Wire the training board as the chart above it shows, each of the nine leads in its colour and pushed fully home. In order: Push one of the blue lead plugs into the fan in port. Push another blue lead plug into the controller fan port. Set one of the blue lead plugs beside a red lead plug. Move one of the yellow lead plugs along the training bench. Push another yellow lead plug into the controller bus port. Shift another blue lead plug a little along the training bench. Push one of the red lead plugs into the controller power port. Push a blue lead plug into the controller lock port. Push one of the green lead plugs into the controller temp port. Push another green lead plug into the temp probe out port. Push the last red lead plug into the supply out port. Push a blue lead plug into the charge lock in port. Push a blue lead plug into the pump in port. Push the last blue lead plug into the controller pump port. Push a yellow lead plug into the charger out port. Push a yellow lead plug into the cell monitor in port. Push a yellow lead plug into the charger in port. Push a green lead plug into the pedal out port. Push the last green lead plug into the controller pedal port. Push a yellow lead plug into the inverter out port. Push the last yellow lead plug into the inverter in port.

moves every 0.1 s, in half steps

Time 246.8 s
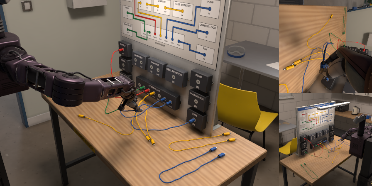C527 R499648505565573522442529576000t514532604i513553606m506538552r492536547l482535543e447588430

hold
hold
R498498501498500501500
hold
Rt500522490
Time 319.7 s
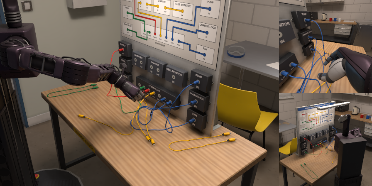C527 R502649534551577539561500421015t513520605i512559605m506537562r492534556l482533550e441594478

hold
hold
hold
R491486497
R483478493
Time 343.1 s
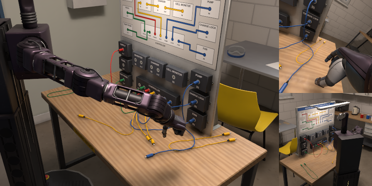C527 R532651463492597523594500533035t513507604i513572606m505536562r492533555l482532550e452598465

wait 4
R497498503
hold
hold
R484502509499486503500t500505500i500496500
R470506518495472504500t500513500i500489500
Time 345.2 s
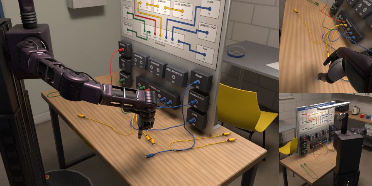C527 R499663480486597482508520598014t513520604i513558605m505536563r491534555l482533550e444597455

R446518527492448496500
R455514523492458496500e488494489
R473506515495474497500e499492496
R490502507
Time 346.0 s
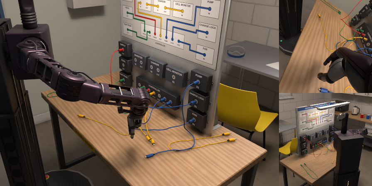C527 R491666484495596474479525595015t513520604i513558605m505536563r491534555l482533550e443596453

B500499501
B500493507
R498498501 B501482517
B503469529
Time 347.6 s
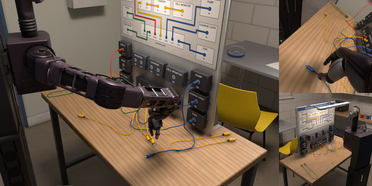C527 R515666481502596473456525586015t513520604i513558605m505536563r491534555l482533550e477596439

hold
hold
hold
R499522503509500503500
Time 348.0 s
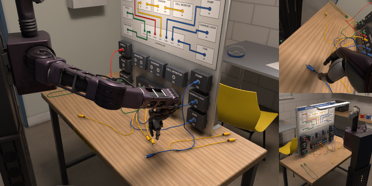C527 R516667481502597474456524586015t513520604i513558605m505536563r491534555l482533550e477596438

R503544501517500507500
R504558501522500510500
R505550503519500509500
R501532502513500507500
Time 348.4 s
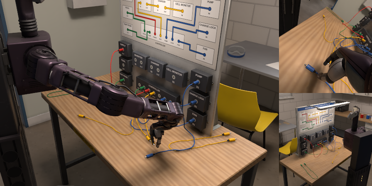C527 R517677481495599487454509588015t513520604i513558605m505536563r491534555l482533550e477603442

R498512501
hold
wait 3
R499498503
R501498502
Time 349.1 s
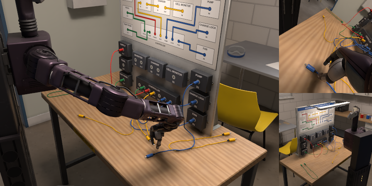C527 R517678481495599488454508589015t513520604i513558605m505536563r491534555l482533550e478605443

hold
hold
hold
R491512497504500501500
R483526493509498503500
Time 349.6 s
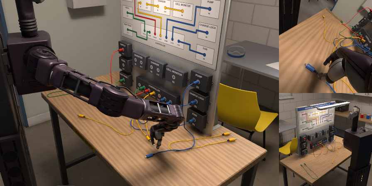C527 R516678481495599489454508589015t513520604i513558605m505536563r491534555l482533550e478605443

R476542489510496505500
R476546489510496505500
R481542491
R488532495
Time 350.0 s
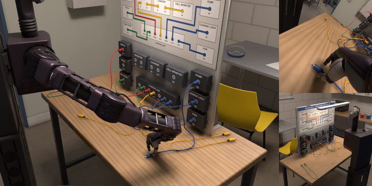C527 R512687479491600495452500588015t513520604i513558605m505536563r491534555l482533550e476611443

R493518498
R496508499500500500500
hold
hold
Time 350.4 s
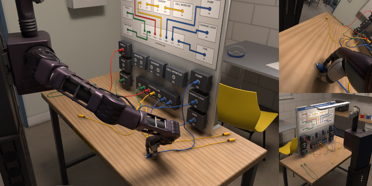C527 R512690478491600495452500588015t513520604i513558605m505536563r491534555l482533550e476613444

hold
Rt500506500i500496500
hold
Ri500496500
Rt500504500i500496500
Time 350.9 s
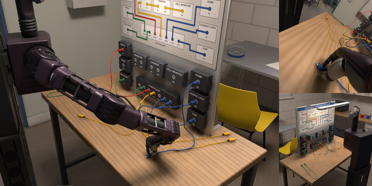C527 R512690479491600495452500588007t513526604i513554605m505536563r491534555l482533550e476613444

Rt500504500i501496500
Rt500504500i501495500
Ri500497500
Rt500506498i500494498m500500499l501500499
Rt501513495i502488495m500500497r500500498l501500498
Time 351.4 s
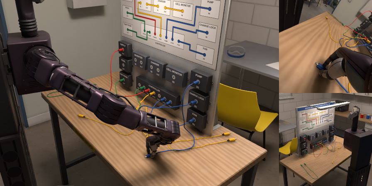C527 R512689479491600495452500588003t513528605i513552606m505536562r491534555l482533550e476613444

Rt502518493i503483493
Rm500500497r500500497l501500498
Rm500500497l501500498
Rr500500498
R499498503500502500500m500500497r500500498l500500498
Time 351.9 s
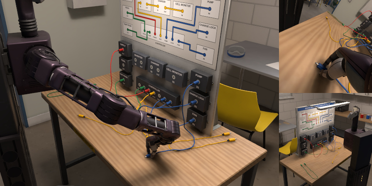C527 R512690479491600495452500588002t513530604i513551605m506537558r491533552l483533547e476613444

R499498503500506500500
R498498501500508500500m500500497r500500498l500500498
R498496501500516500500
R498496501500524500500m500500498r500501498l500501498e492488480
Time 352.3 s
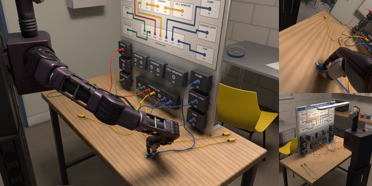C527 R512689479491599496458500591002t513530604i513551605m506537555r492533550l482533545e475612442

R497496499500536500500
R497496499500550500500
R497496499500560500500m500501499r500501499l500501499
R497496499502562499500
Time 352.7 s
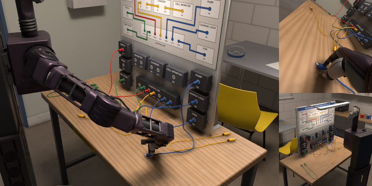C527 R512689478490599498487500599002t513530604i513551605m506537553r492534548l482534543e471610435

R497496499502564499500
R497498499499562498500
R497500499500562500500e480478469
R497502499500562500500r500501499
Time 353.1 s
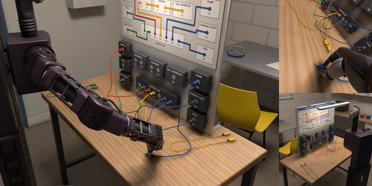C527 R512689478490599503530500595002t513530604i513551605m506538553r492535548l482535543e466606427

R498502501500558500500
R498502501499548498500
R498500501502532499500
hold
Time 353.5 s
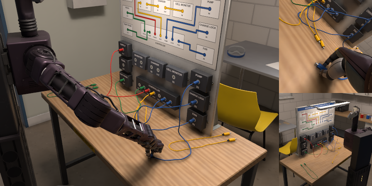C527 R512689478492600506559500581002t513530604i513551605m506538553r492536547l482535543e465602424

R497498503500504500500
hold
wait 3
Rt501509497i501492497
Rt501500500i500499500
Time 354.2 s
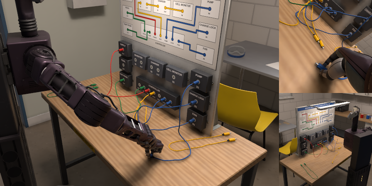C527 R512689478492599506561500580002t513530604i513551605m506538553r492536547l482535543e465601424

R500500500504500505500t500499500i500501500
R502500499511500515500
R503500497519500528500
R504500499528500537500
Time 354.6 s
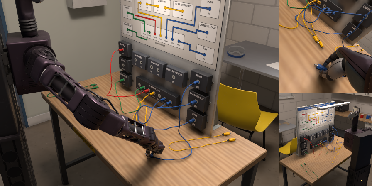C527 R512690478482598512561501580005t513528604i513553605m506538553r492536547l482535543e464605425

R506500498534500542500
R506502498534500542500e513560542
R504504499531500539500
R500504500525500532500e511556549
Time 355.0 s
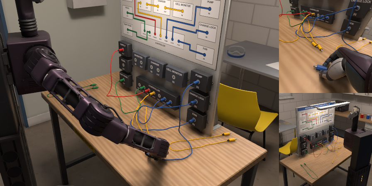C527 R512690478457584533560500580005t513528604i513553605m506538553r492536547l482535543e466616432

R500502500517500520500
R498502501507500510500
Ri500498499
Rt500501499
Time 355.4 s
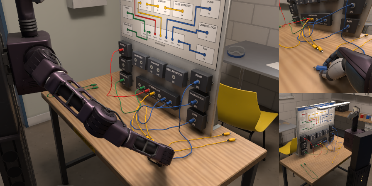C527 R512690478449577539560499580005t513528604i513553605m506538553r492536547l482535543e468621437

hold
hold
Rt500501500i500501500m500499510r500498508l501498507
Rt500506499i501495499m500499509
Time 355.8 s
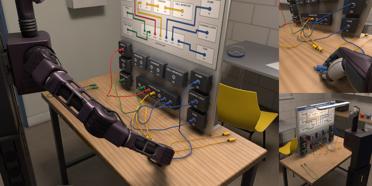C527 R512690478449577539560500580005t513528604i513553605m506537555r492535549l482534544e468621437

Rt501514496i502487496m500500504r500500504l500499503
Rt502521491i503479491m500500497r500501498l500501498
Rt502519492i503481492m500500497
R498498501t501512496i497488496m500500497r500500498
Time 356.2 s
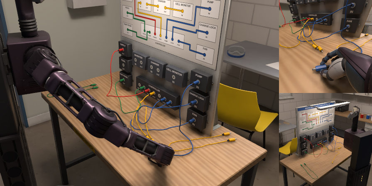C527 R512690478449577539560500580000t512531603i521550605m506537558r492535551l482534546e468621437

R498496501t502507498i493493497m500500497r500500498l500501498
R498494501i500491497r500500498
R498488501m500500498r500500498
R497482503m500500498r500501498l500501498e491496486
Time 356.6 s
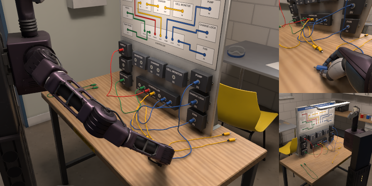C527 R512689478449577539560500580002t512530604i513552605m506537555r492535549l482534544e467620436

R497470503498502501500m500501498e487492477
R495458506e487484471
R492434509495500504500
R488414516494500506500t502510497i502490497r499501499
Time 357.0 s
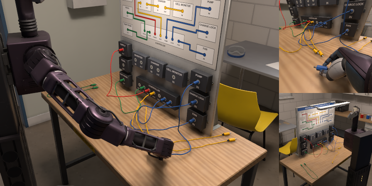C527 R512681478448577538561502579003t512530604i513552605m506538553r492535548l482535543e465616431

R486398521490500507500t502513496i502487496
R482392524488500510500t502515495i503485495
R482392524488500510500t502517493i503483493
R482394524488500510500t502519492i503481492
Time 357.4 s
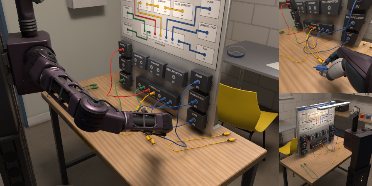C527 R509661482444577532561511579002t512530604i514551605m506538553r491536547l482535543e463604423

R484404522490500509500t503521491i503479490
R488414521490500509500
R492444513i504479491
hold
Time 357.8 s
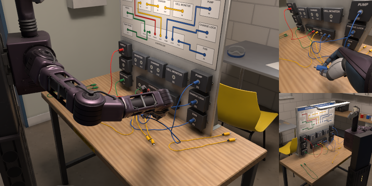C527 R506644486440576527560520578002t512530604i513551605m506538553r491536547l482535543e463599422

Rt503520492i503481492
R499500503t502513495i502487495
Rt502508497i498491497
Rt505508498
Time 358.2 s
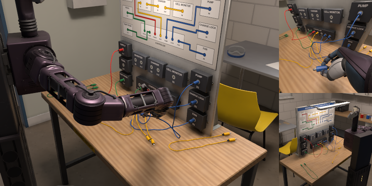C527 R506644486440575527560520578002t510530604i515551605m506538553r491536547l482535543e463598422

Rt506509497i499491497 B499506500
B495517500
B491531500
B488544500
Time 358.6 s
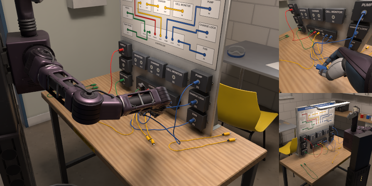C527 R502644491440575528560520578002t515529604i513551605m506538553r491536547l482535543e458598427

Rt500510497 B486553500
B485558500
B485558500
B485556499
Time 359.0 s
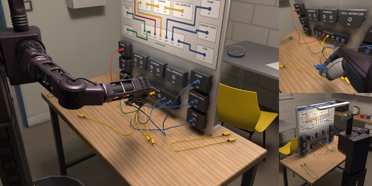C527 R487644511440575527560520578002t514529604i513551605m506538553r491536547l482535543e444598447

B487549499
B490538500
B493525500
Rt499510497 B497512500
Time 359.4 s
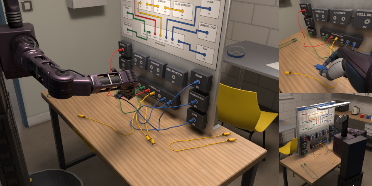C527 R475643525440575527560520578002t514529604i513551605m506538553r491536547l482535543e433598461

hold
hold
hold
hold
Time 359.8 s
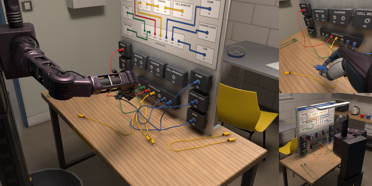C527 R476644525440575528560519578003t513529604i513551605m506538553r491536547l482535543e432598461

hold
hold
hold
hold
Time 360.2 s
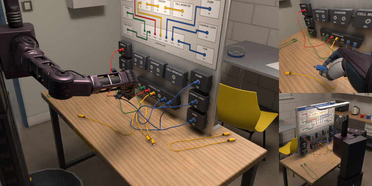C527 R476644525440575527560519578003t512529604i513551605m506538553r491536547l482535543e432598461

R504498505498514501500
R509498508497530503500
R513500508495546506500
R516500510494556506500
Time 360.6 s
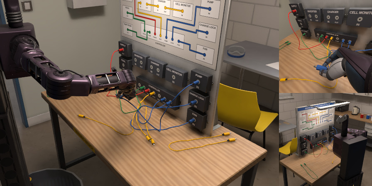C527 R478644527444575536572522566003t512529604i513551605m506538553r491536547l482535543e431597459

R516498512494560508500
R517498514496560508500t501511496i502490496
R519500513497562509500t501513495i502488495
R519498513497562509500t501511497i502490497
